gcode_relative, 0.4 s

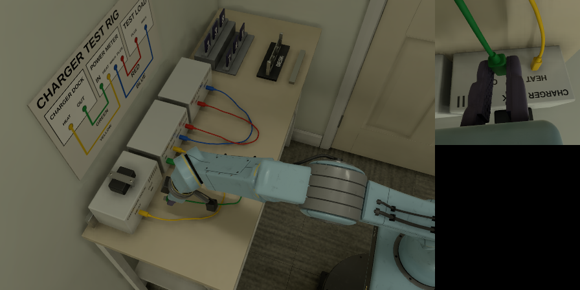R 727 106 74, 39 9 -92, -21 98 1, 15. Camera 427 465 967, 23 -52 -82, -93 -36 -3

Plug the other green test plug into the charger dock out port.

G91 G1 X36.7 Y-16.7 Z-20.1 A-0.4 B0.3 C-10.6 S0.0
